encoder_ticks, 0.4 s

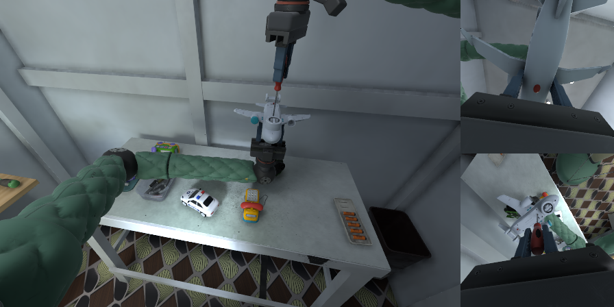R joints 113 33 -83 111 114 -100 17, 627 -30 545, 2 0 -100, -91 42 -1, 22. L joints 66 27 -92 106 -114 -96 99, 650 -28 397, 0 0 100, 0 100 0, 51. Torso joints 664. Base. Head 9 39. Camera 149 13 684, 76 13 -64, 16 -99 0
3331,2424,1106,3313,3342,905,2237,22,2803,2355,1003,3254,746,953,3177,51,664,0,0,2048,2155,2492

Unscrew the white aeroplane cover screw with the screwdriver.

3398,2427,1027,3312,3377,960,2801,0,2803,2355,1004,3254,746,953,3177,41,664,0,0,2048,2155,2491
